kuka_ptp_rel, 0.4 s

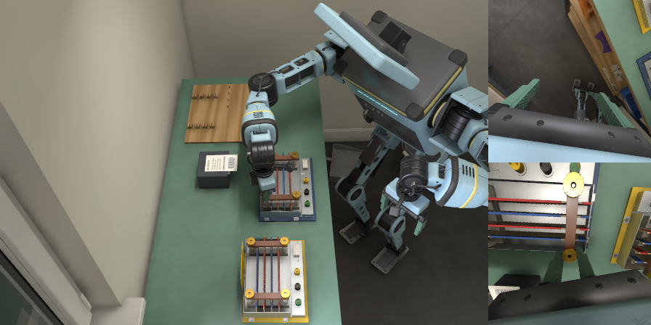R joints 118 15 -83 69 85 -95 -100, 606 -80 93, 0 -1 -100, 44 90 -1, 26. L joints 141 65 -92 118 106 -101 54, 429 316 201, -1 0 -100, 0 -100 0, 110. Torso joints 358. Base. Camera 1242 714 1445, -38 -53 -76, -76 64 -7

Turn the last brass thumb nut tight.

R: PTP_REL {A1 -0.28, A2 -0.21, A3 0.48, A4 -0.37, A5 -0.31, A6 -0.34, A7 43.26}
R: GRIP(0.0)
L: PTP_REL {A1 -0.10, A2 0.03, A3 -0.06, A4 0.02, A5 -0.07, A6 0.09, A7 -0.03}
